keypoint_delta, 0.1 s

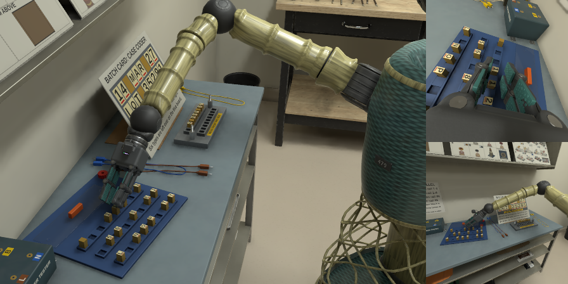R -258 871 1131, -34 60 -72, -91 0 42, 26. Base. Camera 939, 0 52 85, 100 -1 0

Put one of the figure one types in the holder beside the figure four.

R501512499 B500500500
